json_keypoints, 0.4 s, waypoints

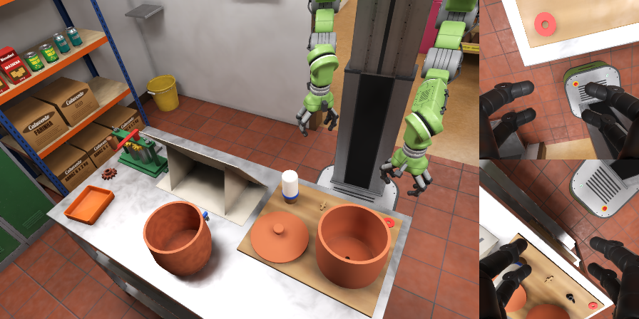R 362 -118 201, 2 -4 -100, -66 75 -4, 74, tips 18 -46 147, 18 45 146, -18 45 146, -18 -45 146. L 430 189 98, 0 -1 -100, -30 -95 1, 55, tips 18 36 136, 18 -36 136, -18 -36 136, -18 36 136. Base. Camera 1199 142 936, -57 -42 -70, -47 87 -14
{"right": {"points": [359.7, -113.0, 320.8, 393.3, -153.0, 202.9, 330.6, -82.5, 198.9], "thumb": [18.4, -45.6, 146.8], "index": [18.4, 44.9, 146.5], "middle": [-18.4, 44.9, 146.5], "ring": [-18.4, -44.9, 146.5]}, "left": {"points": [429.9, 190.4, 217.9, 419.0, 153.3, 98.2, 441.9, 225.0, 97.6], "thumb": [18.4, 35.6, 135.7], "index": [18.4, -35.8, 135.9], "middle": [-18.4, -35.8, 135.9], "ring": [-18.4, 35.8, 135.9]}, "base": [0.0, 0.0, 0.000]}

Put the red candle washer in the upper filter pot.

{"right": {"points": [364.2, -118.2, 318.8, 397.4, -157.6, 200.7, 334.8, -87.3, 197.2], "thumb": [18.4, -45.4, 146.8], "index": [18.4, 45.2, 146.5], "middle": [-18.4, 45.2, 146.5], "ring": [-18.4, -45.2, 146.5]}, "left": {"points": [434.0, 185.6, 217.1, 422.5, 149.0, 97.3, 445.5, 220.9, 96.9], "thumb": [18.4, 35.5, 136.4], "index": [18.4, -36.0, 135.1], "middle": [-18.4, -36.0, 135.1], "ring": [-18.4, 36.0, 135.1]}, "base": [66.3, -56.6, 0.126]}
